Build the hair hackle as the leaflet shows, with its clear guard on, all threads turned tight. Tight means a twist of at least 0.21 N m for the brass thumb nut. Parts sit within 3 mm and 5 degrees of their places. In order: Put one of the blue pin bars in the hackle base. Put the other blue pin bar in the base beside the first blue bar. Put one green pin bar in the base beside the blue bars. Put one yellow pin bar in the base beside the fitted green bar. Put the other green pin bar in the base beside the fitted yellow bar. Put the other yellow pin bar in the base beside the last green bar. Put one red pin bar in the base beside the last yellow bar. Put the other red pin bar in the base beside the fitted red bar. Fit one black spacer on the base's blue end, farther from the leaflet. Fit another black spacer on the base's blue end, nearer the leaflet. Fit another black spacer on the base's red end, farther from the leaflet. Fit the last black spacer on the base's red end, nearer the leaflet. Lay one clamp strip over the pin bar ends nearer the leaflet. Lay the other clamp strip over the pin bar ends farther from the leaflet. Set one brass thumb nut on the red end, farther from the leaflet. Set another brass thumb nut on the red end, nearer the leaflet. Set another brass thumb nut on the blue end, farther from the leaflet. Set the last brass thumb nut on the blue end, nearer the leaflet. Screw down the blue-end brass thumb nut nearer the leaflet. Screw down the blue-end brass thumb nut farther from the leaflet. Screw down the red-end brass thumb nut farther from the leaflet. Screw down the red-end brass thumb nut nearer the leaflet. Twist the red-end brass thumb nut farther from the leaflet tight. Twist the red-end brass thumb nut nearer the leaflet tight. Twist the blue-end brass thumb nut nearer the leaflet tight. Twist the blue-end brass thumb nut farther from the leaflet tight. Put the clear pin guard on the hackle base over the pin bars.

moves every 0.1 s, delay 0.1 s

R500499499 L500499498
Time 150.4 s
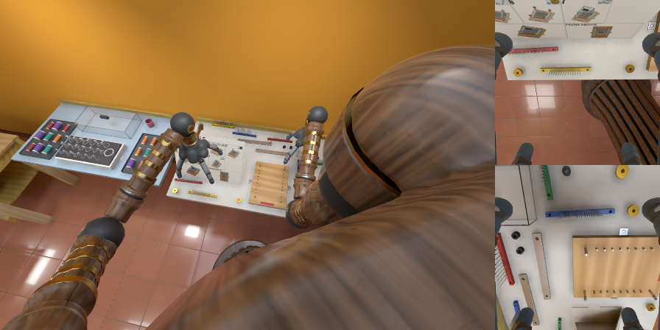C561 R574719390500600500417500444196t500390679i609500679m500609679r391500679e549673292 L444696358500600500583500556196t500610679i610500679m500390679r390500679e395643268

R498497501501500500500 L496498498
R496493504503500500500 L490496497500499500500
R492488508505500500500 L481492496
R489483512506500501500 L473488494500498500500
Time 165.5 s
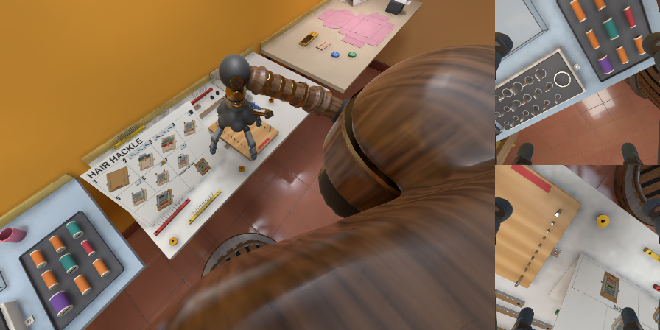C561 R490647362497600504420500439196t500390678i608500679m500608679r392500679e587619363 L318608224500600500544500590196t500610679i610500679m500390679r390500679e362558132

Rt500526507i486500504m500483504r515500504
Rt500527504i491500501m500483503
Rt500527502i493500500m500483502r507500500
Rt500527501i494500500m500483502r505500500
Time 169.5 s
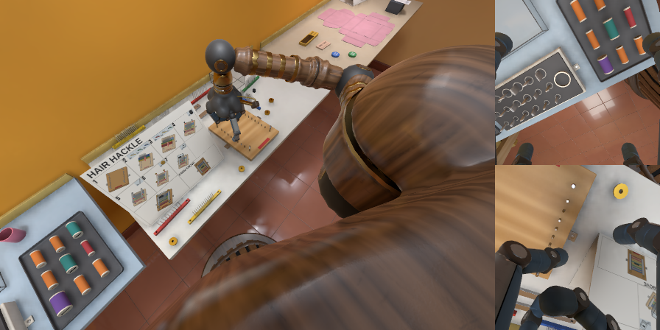C561 R478646378496600502412498453000t500470679i570500679m500474614r430500679e584597375 L318607224500600500544500590196t500610679i610500679m500390679r390500679e362558132

R470508542499513503500e473501509
R470508542499513503500e472503508
R470508543500513504500e470503507
R470508542500513503500e469503506
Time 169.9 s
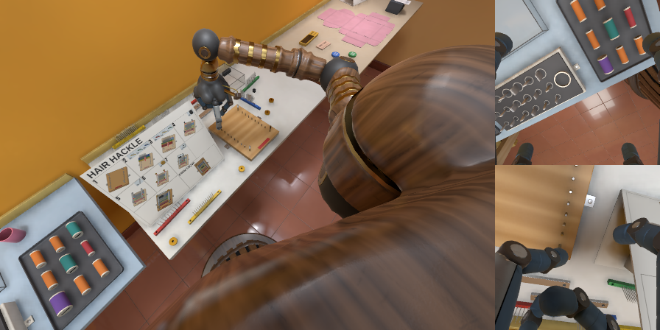C561 R463650396493600500404493472000t500470679i570500679m500474614r430500679e572594380 L319607224500600500544500590196t500610679i610500679m500390679r390500679e362558131

R470508542500513503500e467502506
R470508542501513503500e466501505
R470509542501513503500e465500504
R469508542501513504500e462503502
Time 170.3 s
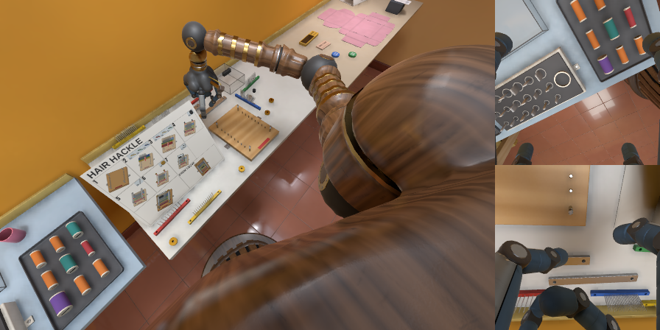C561 R449654415490599501401490491000t500470679i570500679m500474614r430500679e557595382 L319608224500600500544500590196t500610679i610500679m500390679r390500679e363558131

R469508542501513504500e459506500
R469509540501513503500e457502499
R468510538502514503500e454495500
R464510534502516503500
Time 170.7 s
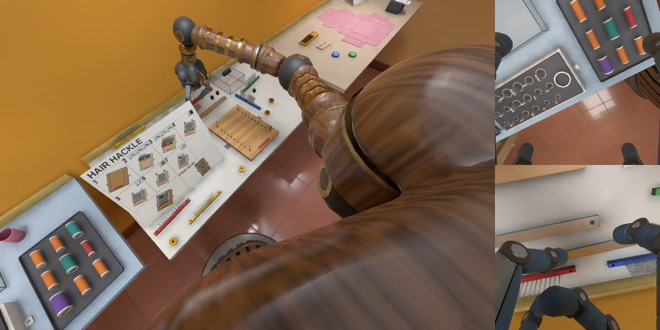C561 R434657434486599502402486511000t500470679i570500679m500474614r430500679e539595383 L319607224500600500544500590196t500610679i610500679m500390679r390500679e363558131

R460511525502517504500
R457512511502517504500
R456512496502518504500
R459511480502517504500e471506490
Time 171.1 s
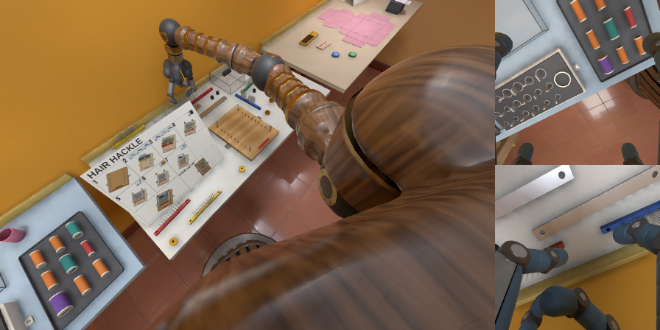C561 R416662442483598507409482536000t500470679i570500679m500474614r430500679e518592380 L319608224500600500544500590196t500610679i610500679m500390679r390500679e363558131

R462510468503515503500e481510490
R465509460502514503500e484511491
R468509459501512503500
R473508465501510502500
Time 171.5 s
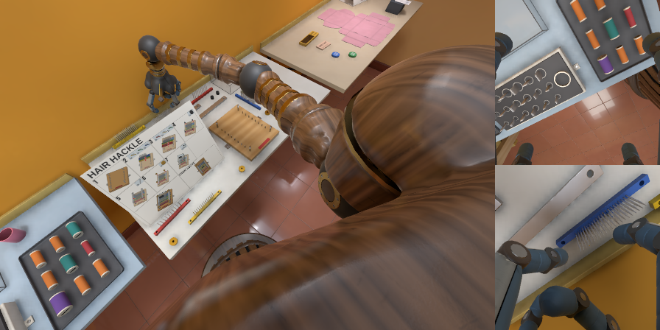C561 R398666429481597513420477556000t500470679i570500679m500474614r430500679e508596377 L319607224500600500544500590196t500610679i610500679m500390679r390500679e363558131

R479509472501508502500
R487509482501505502500
R494507491500503501500
R499503496
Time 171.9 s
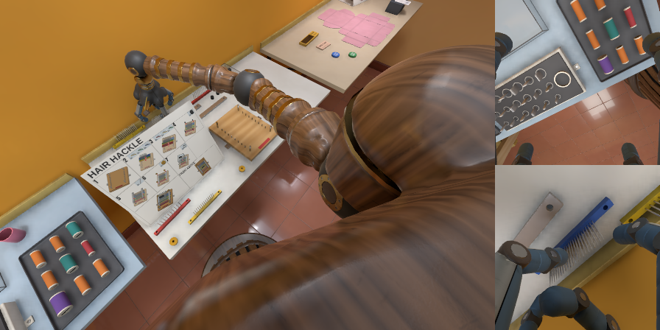C561 R390670418481597517427474563000t500470679i570500679m500474614r430500679e504600373 L319608224500600500544500590196t500610679i610500679m500390679r390500679e363558131

hold
hold
hold
R503504500
R504509500
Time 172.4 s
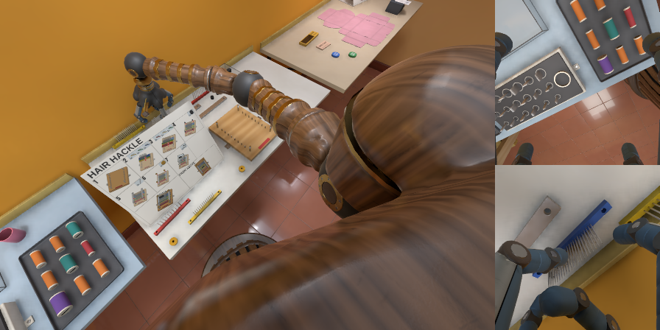C561 R389671418481597517428474564000t500470679i570500679m500474614r430500679e503601373 L319607224500600500544500590196t500610679i610500679m500390679r390500679e363558131

R504513499
R503515499
R502512500501499500500e496502497
R501508499e496499498
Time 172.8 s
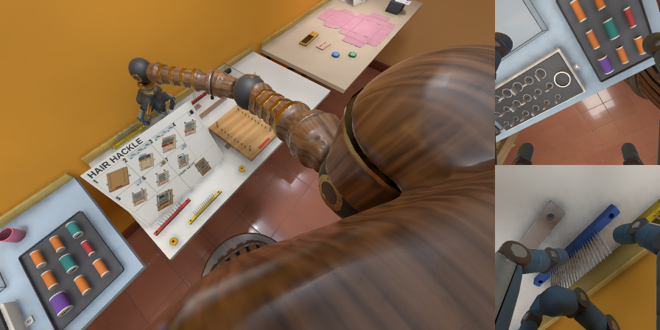C561 R390677418481597517428474564000t500470679i570500679m500474614r430500679e503604372 L319607224500600500544500590196t500610679i610500679m500390679r390500679e363558131

hold
R502500500
R502499500
hold
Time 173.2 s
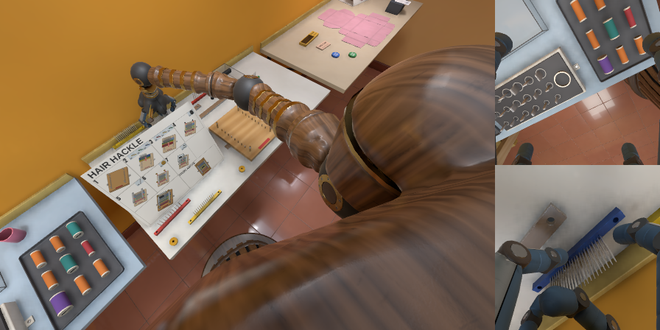C561 R390679418481597517427474563000t500470679i570500679m500474614r430500679e503604372 L319608224500600500544500590196t500610679i610500679m500390679r390500679e363558131

hold
hold
hold
R501498499
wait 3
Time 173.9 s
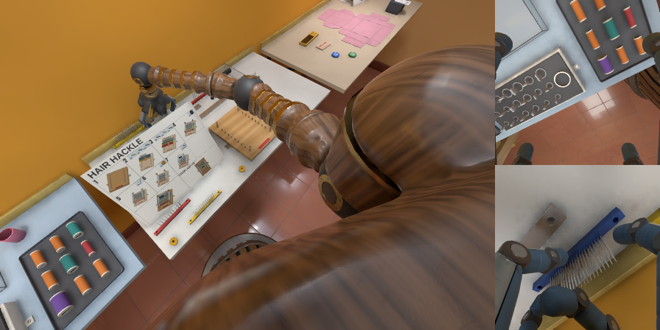C561 R390679418481597517427474563000t500470679i570500679m500474614r430500679e503604372 L319608224500600500544500590196t500610679i610500679m500390679r390500679e363558131

R502499500i489500501r511500501
hold
Ri489500501r511500501
Ri489500500r511500500
Ri489500500r511500500
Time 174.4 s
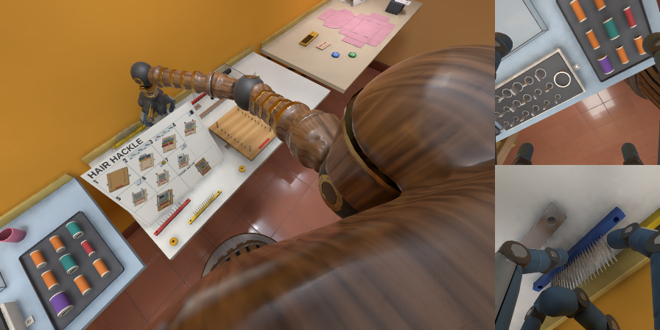C561 R390679418481597517427474563000t500470679i560500680m500474614r440500680e503604372 L319608224500600500544500590196t500610679i610500679m500390679r390500679e363558131

Ri488500499r512500499
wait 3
R501496500
R501491500
R501486499
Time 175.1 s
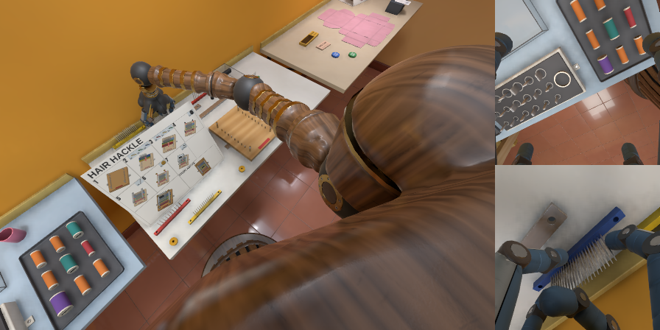C561 R390679418481597517427474563000t500470678i559500681m500474614r441500681e503604372 L319608224500600500544500590196t500610679i610500679m500390679r390500679e363558131

R501482499
R502478500
R502478500
R501483500
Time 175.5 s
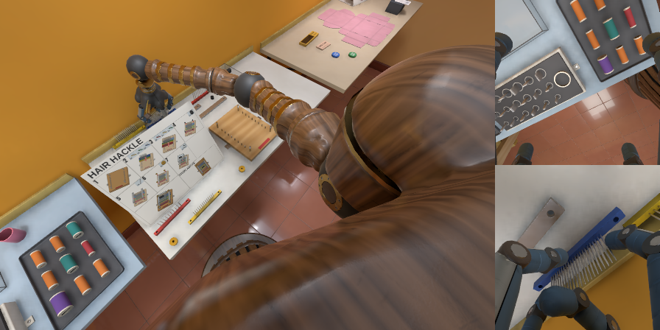C561 R390672418481597517427474563000t500470678i559500681m500474614r441500681e504601373 L319608224500600500544500590196t500610679i610500679m500390679r390500679e363558131

R502489500
hold
hold
hold
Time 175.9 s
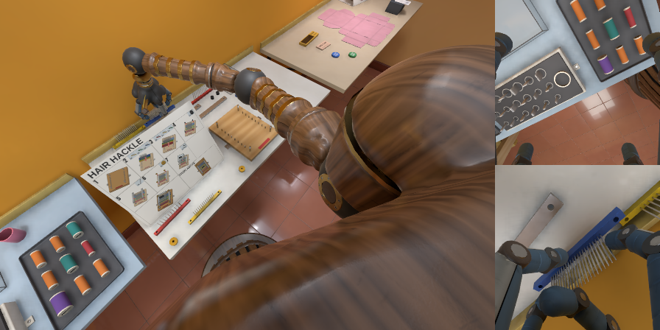C561 R391667418481597517427474563000t500470678i559500681m500474614r441500681e504599374 L319608224500600500544500590196t500610679i610500679m500390679r390500679e363558131

R502492500
R503484502
R509477509e502487506
R516475516e507486508
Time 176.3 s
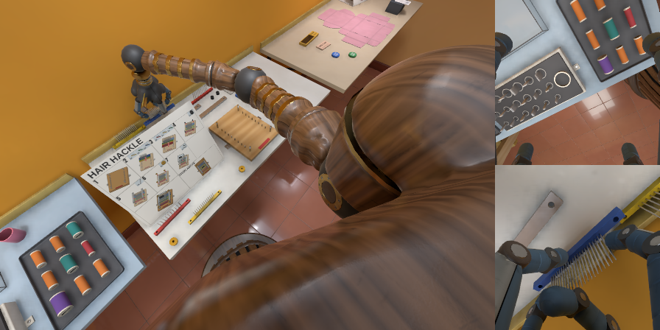C561 R391664418481597517427474563000t500470678i559500681m500474614r441500681e505598375 L319608224500600500544500590196t500610679i610500679m500390679r390500679e363558131

R525481527e512489508
R532489535e515492508
R535495538e516495507
R536498537e516497506
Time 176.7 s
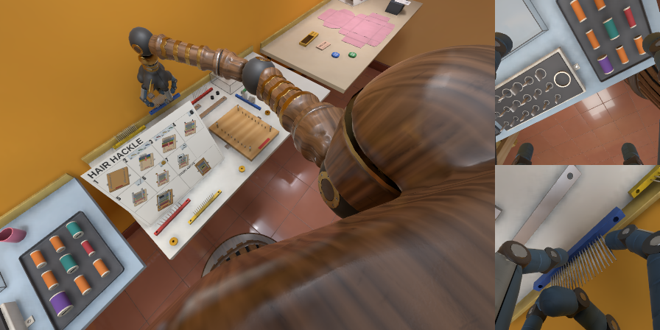C561 R401656430481597517427474563000t500470678i559500681m500474614r441500681e512593379 L319608224500600500544500590196t500610679i610500679m500390679r390500679e363558131

R541499531e523501506
R546498523e530503507
R550498512
R552499502
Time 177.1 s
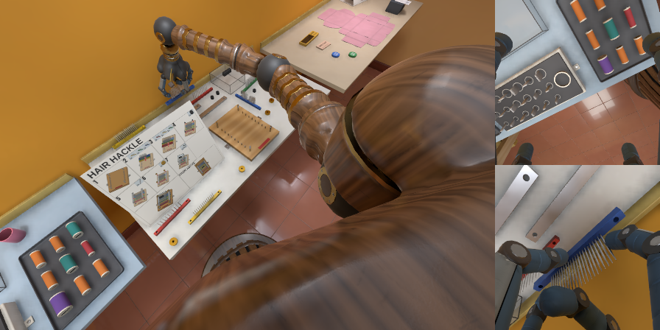C561 R418655443481597517427474563000t500470678i559500681m500474614r441500681e524594382 L319608224500600500544500590196t500610679i610500679m500390679r390500679e363558131

R551500491499500499500
R549499483e546512497
R547500477e547511495
R545499474e545512492
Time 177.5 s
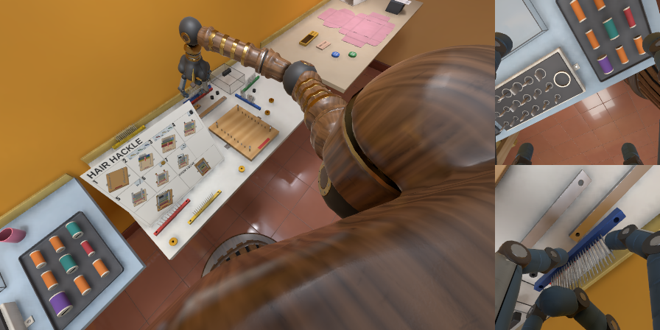C561 R440655441481597517427474563000t500470678i559500681m500474614r441500681e546600381 L319607224500600500544500590196t500610679i610500679m500390679r390500679e363558131

R545500471e543514489
R545500471e542513487
R545500472e541512485
R544501472e539511483
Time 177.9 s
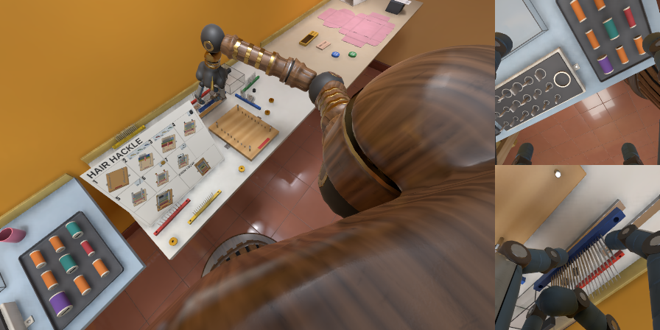C561 R460655429481597517427474563000t500470678i559500681m500474614r441500681e568606376 L319607224500600500544500590196t500610679i610500679m500390679r390500679e363558131

R543506472e537513480
R539512475e533515478
R526521484499500499500e519515483
R512528492e507515488
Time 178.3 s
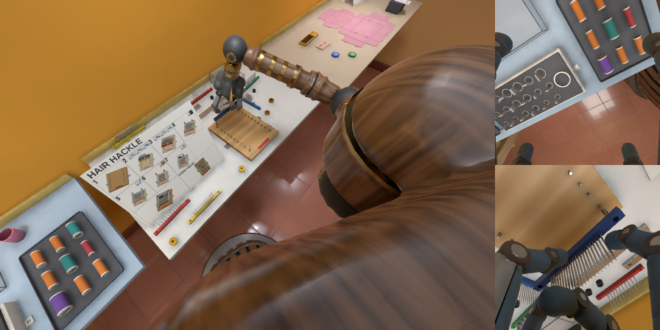C561 R478658417481597517427474563000t500470678i559500681m500474614r441500681e586613367 L319608224500600500544500590196t500610679i610500679m500390679r390500679e362558131

R503525497e500511494
R501515499
R501506500
hold
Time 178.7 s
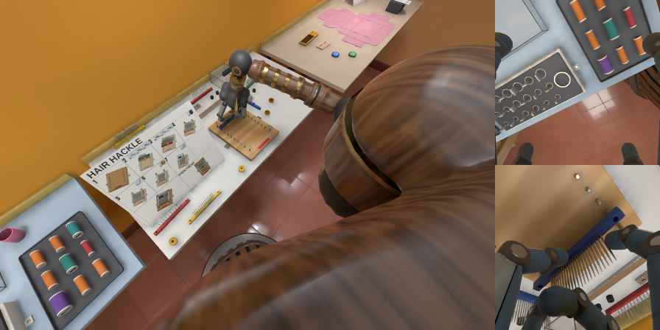C561 R481668415481597517427475563000t500470678i559500681m500474614r441500681e589618362 L318607224500600500544500590196t500610679i610500679m500390679r390500679e362558131

hold
hold
R501501500499500499500
R501503500
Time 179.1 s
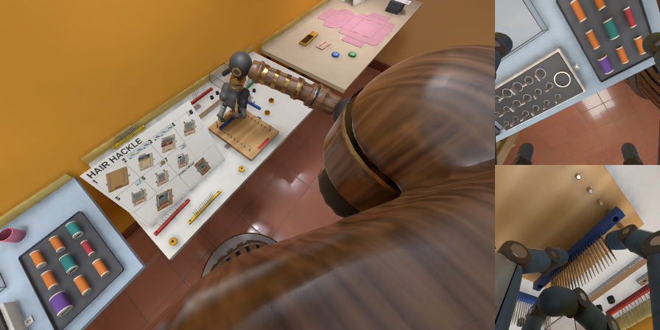C561 R481668415482597517427475563000t500470678i559500681m500474614r441500681e588618363 L319607224500600500544500590196t500610679i610500679m500390679r390500679e362558131

R501506500
R501507499
R502507499
R501507499
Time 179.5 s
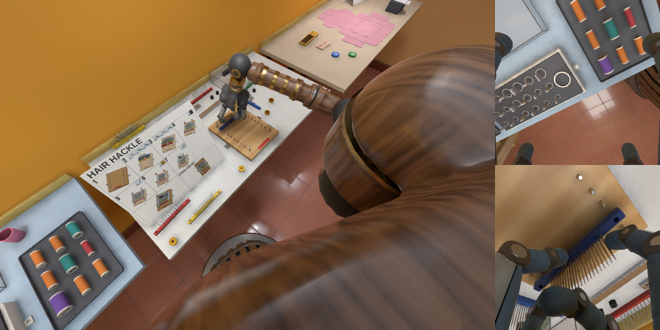C561 R481671415483597516426477564000t500470678i559500681m500474614r441500681e588619362 L319607224500600500544500590196t500610679i610500679m500390679r390500679e362558131

R501504499
hold
hold
Ri514500500r486500500
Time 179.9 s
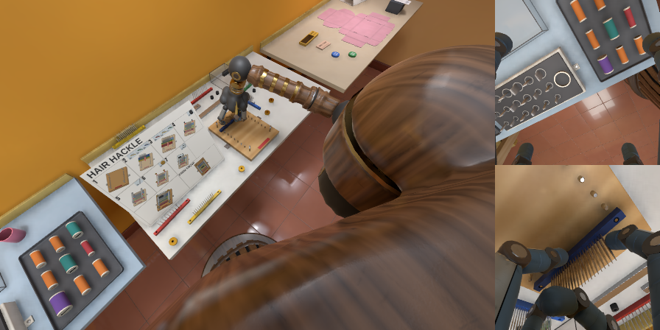C561 R481673415483597516426477563000t500470678i559500681m500474614r441500681e588620362 L319607224500600500544500590196t500610679i610500679m500390679r390500679e362558131

Ri515500501r485500501
Ri516500501r484500501
R501500500i508500499r492500499
Ri499500498r500500498
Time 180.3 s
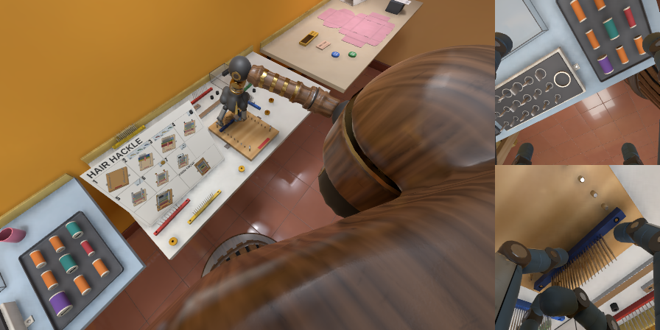C561 R481673415483597516426477563000t500470678i573500682m500474614r427500682e588620362 L319607224500600500544500590196t500610679i610500679m500390679r390500679e362558131

hold
Ri496500499r504500499
Ri498500499r502500499
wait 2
R502493499
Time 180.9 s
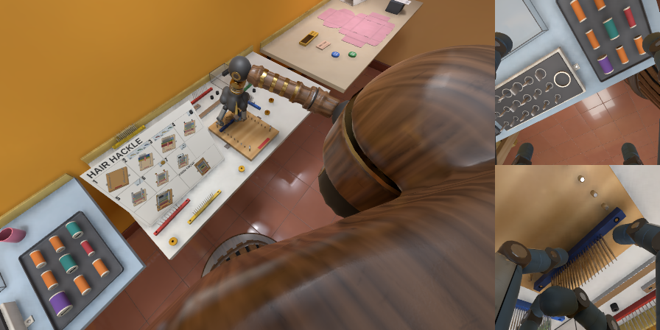C561 R481673415483597516426477563000t500470679i570500679m500474614r430500679e588620362 L319607224500600500544500590196t500610679i610500679m500390679r390500679e362558131

R503485498500501500500
R508477493499504500500e505491503
R514474487499508500500
R522480482500513500500
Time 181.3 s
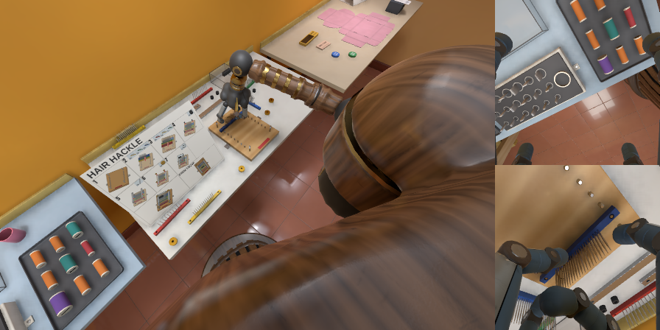C561 R483666413483597516429477567000t500470679i570500679m500474614r430500679e589618362 L319607224500600500544500590196t500610679i610500679m500390679r390500679e362558131

R528489476500516500500
R530496475500517500500e519512480
R529500477500517500500e517512480
R525501484500518500500e512509484
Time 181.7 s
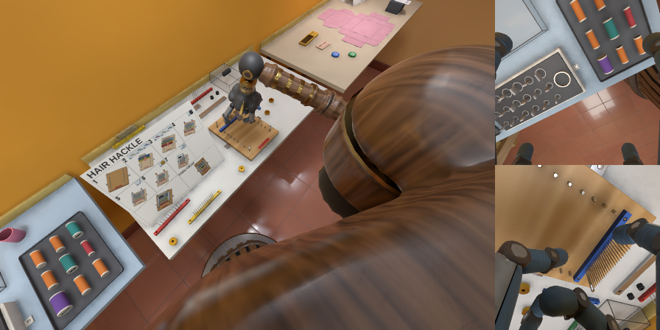C561 R495661403487597521448476582000t500470679i570500679m500474614r430500679e597621355 L318607224500600500544500590196t500610679i610500679m500390679r390500679e362558132

R520501492500518500500e510499492
R516500501499518500500e508490502
R513500508499518499500e502491506
R508500515500517499500e497489511
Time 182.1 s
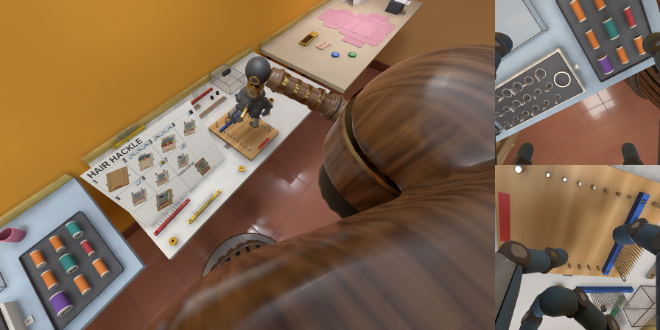C561 R503662402493597523473476593000t500470679i570500679m500474614r430500679e603621351 L318607224500600500544500590196t500610679i610500679m500390679r390500679e362558132

R505500522500517500500e496484515
R502500528500517500500e490488516
R499499532501517500500e483494516
R497499535501518500500e478497516
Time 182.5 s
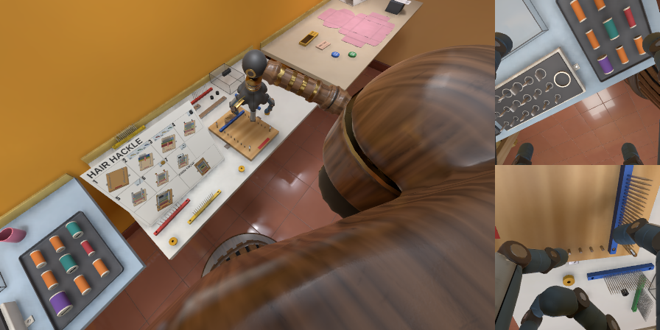C561 R505662412500597524498476597000t500470679i570500679m500474614r430500679e600616356 L318607224500600500544500590196t500610679i610500679m500390679r390500679e362558132

R496499538501518500500e476497517
R496500539501517500500e475495517
R496500539501517500500e474494517
R496499539501517500500e473493517
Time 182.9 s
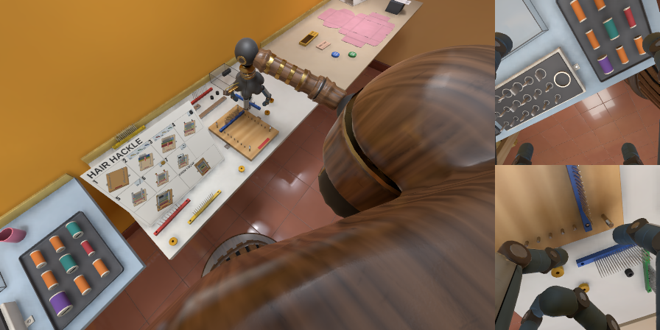C561 R503662429507597523525476594000t500470679i570500679m500474614r430500679e590614364 L318608224500600500544500590196t500610679i610500679m500390679r390500679e362558131

R496499539502517500500e472492517
R496501539502517500500e471491516
R497504538502517500500e470492515
R497512531501514500500e473496511
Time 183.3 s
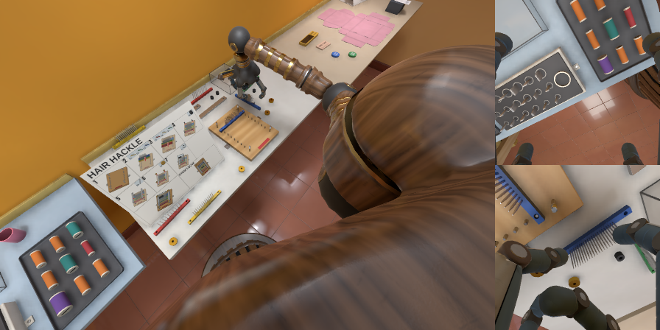C561 R501663447513597521549475583000t500470679i570500679m500474614r430500679e578610371 L319608224500600500544500590196t500610679i610500679m500390679r390500679e362558131

R498518523501510500500e478500506
R500517513502505500500
R501513505
hold
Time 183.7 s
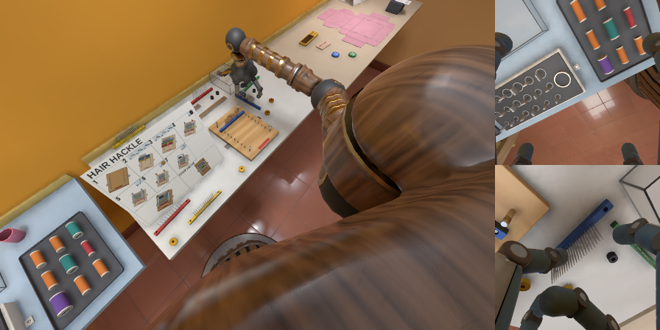C561 R500670456516597519560475576000t500470679i570500679m500474614r430500679e569610374 L319608224500600500544500590196t500610679i610500679m500390679r390500679e363558131

R501502499501500500500
hold
hold
hold
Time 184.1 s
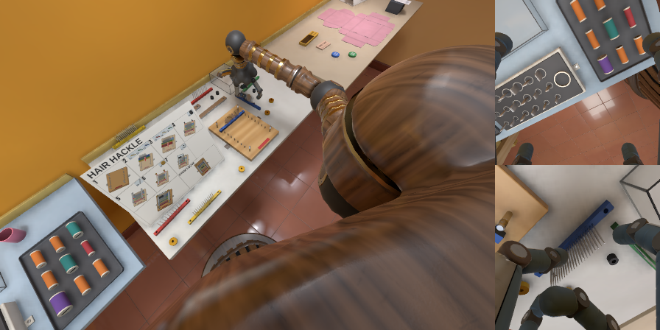C561 R500671456516597520560474576000t500470679i570500679m500474614r430500679e568611374 L319608224500600500544500590196t500610679i610500679m500390679r390500679e362558131

hold
R502504499
R502509499
R501514499
R501516500
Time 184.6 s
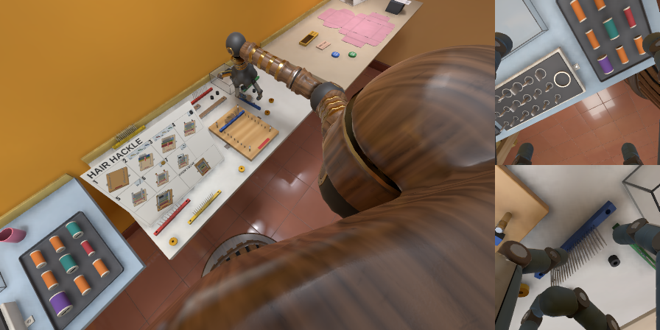C561 R501673456516597520560474576000t500470679i570500679m500474614r430500679e568612373 L319608224500600500544500590196t500610679i610500679m500390679r390500679e362558131

R501513500
R502508499
R501504499
hold
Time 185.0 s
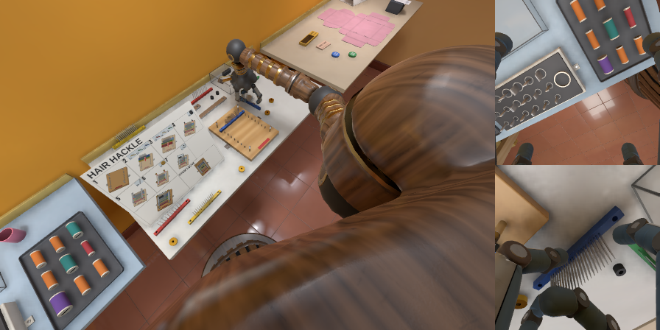C561 R501679456516597520560474576000t500470679i570500679m500474614r430500679e567615372 L319608224500600500544500590196t500610679i610500679m500390679r390500679e362558131

R501499500
hold
Ri487500500r513500500
Ri489500501r512500501
Ri489500501r511500501
Ri489500500r511500500
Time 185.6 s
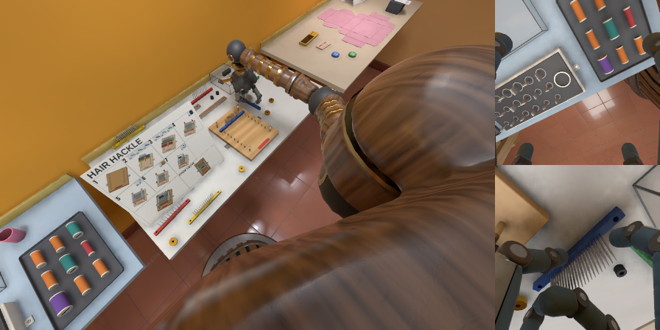C561 R501679456516597520560474576000t500470679i562500679m500474614r438500679e567615372 L319608224500600500544500590196t500610679i610500679m500390679r390500679e362558131

Ri488500499r512500499
Ri488500499r512500499
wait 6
R501501500
hold
hold
R501497499e500496503
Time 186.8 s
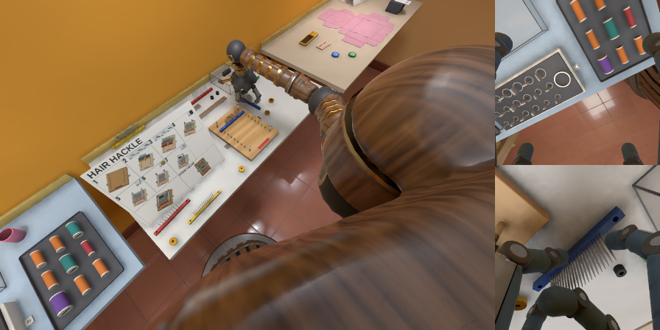C561 R500679456516597520560474576000t500470678i559500681m500474614r441500681e567615372 L319608224500600500544500590196t500610679i610500679m500390679r390500679e362558131

R501493499e501494503
R502487500
R501482500
R501479500
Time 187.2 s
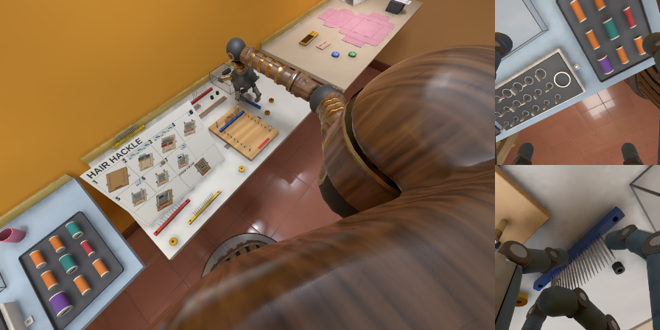C561 R500676456516597520560474576000t500470678i559500681m500474614r441500681e568613373 L319607224500600500544500590196t500610679i610500679m500390679r390500679e362558131

R501479499
R501483499
R501489500
hold
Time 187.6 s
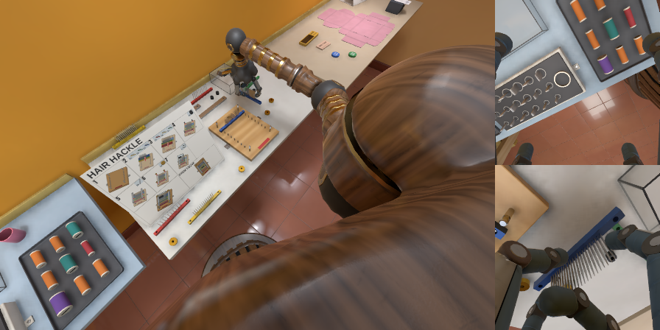C561 R501668456516597520560474576000t500470678i559500681m500474614r441500681e569610374 L319607224500600500544500590196t500610679i610500679m500390679r390500679e362558131

hold
R501499499
hold
hold
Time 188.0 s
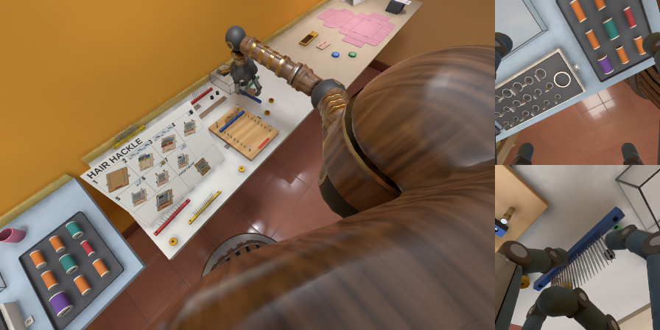C561 R500667456516597520560474576000t500470678i559500681m500474614r441500681e569610374 L319607224500600500544500590196t500610679i610500679m500390679r390500679e362558131

hold
R505495497500498501500
R509490493500496501500e512496499
R518490486500492500500e523499494
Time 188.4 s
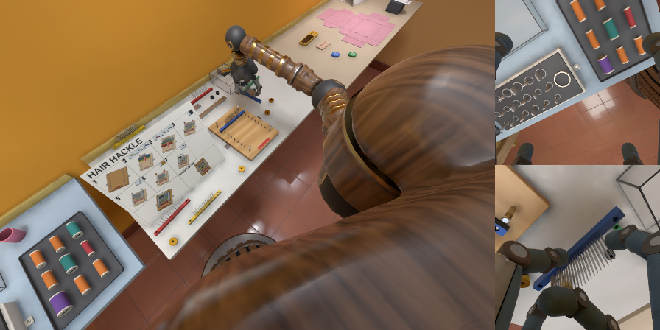C561 R501666455516597521559474577000t500470678i559500681m500474614r441500681e570610374 L319608224500600500544500590196t500610679i610500679m500390679r390500679e363558131

R526494479500488500500e533505487
R532498474499485500500e540508480
R535499471499483500500e543508476
R536501470499482500500e544507473
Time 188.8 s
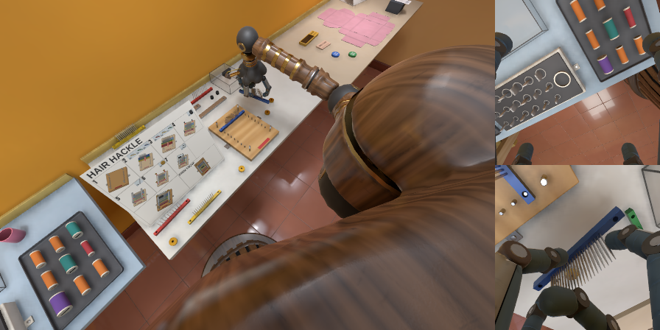C561 R511663447512596523545474585000t500470678i559500681m500474614r441500681e585611368 L319607224500600500544500590196t500610679i610500679m500390679r390500679e362558131

R535502471499481500500e542506471
R530501472499481500500e537504472
R524501473499482500500e531502475
R516501475499482500500e525500479
